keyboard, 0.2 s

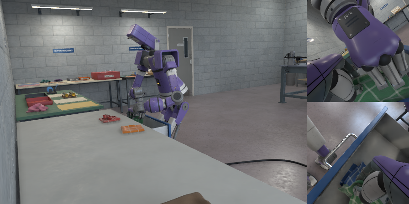R -132 505 2077, -25 88 40, 47 47 -75, 0, tips 18 49 120, 20 63 125, 4 60 125, -13 56 122. L -202 505 2033, -25 89 39, 47 47 -75, 0, tips 18 -48 120, 22 -62 125, 4 -59 124, -12 -56 121. Base. Camera 1257, -1 18 98, 100 5 0

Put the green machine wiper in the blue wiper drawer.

R> d2 f2 s4 L> d2 f2 s4
